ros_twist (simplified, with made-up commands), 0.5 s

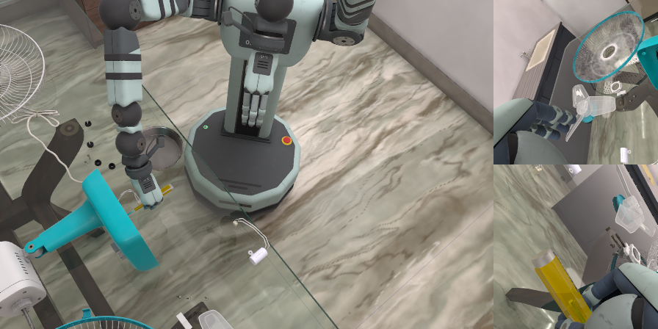R 578 -232 52, -1 -14 -99, 74 66 -10, 0, tips 12 33 103, 15 40 103, 5 39 52, -9 36 47. L 484 -18 423, 0 0 -100, -100 0 0, 81, tips 13 10 103, 18 -89 104, 3 -89 105, -11 -90 102. Camera 1059 -27 1133, -51 3 -86, -13 99 11

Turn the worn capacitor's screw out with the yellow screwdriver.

right_twist: {linear: {x: 0.007, y: 0.005, z: 0.003}, angular: {x: 0.51, y: -0.52, z: -0.08}}
right_gripper: {position: 0.000}
right_thumb: {thumb_x: 0.000, thumb_y: 0.000, thumb_z: 0.000}
right_index: {index_x: 0.000, index_y: 0.000, index_z: 0.000}
right_middle: {middle_x: 0.000, middle_y: 0.000, middle_z: 0.000}
right_ring: {ring_x: 0.000, ring_y: 0.000, ring_z: 0.000}
left_twist: {linear: {x: 0.000, y: -0.001, z: 0.000}, angular: {x: 0.00, y: 0.00, z: 0.00}}
left_gripper: {position: 0.081}
left_thumb: {thumb_x: 0.000, thumb_y: 0.000, thumb_z: 0.000}
left_index: {index_x: 0.000, index_y: 0.000, index_z: 0.000}
left_middle: {middle_x: 0.000, middle_y: 0.000, middle_z: 0.000}
left_ring: {ring_x: 0.000, ring_y: 0.000, ring_z: 0.000}
